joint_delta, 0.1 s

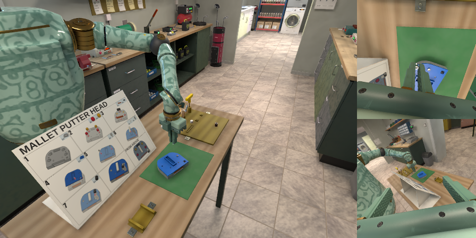R joints 4 59 27 120 -77 92 -64, 347 -283 432, 23 94 -26, 95 -28 -14, 110. L joints 73 64 -99 95 -124 77 112, 418 389 74, 0 0 -100, 99 16 0, 7. Torso joints 447. Base. Camera 939 -11 622, -64 53 -56, 65 76 -1

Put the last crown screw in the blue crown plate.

L492435521484475527647499 B500500500
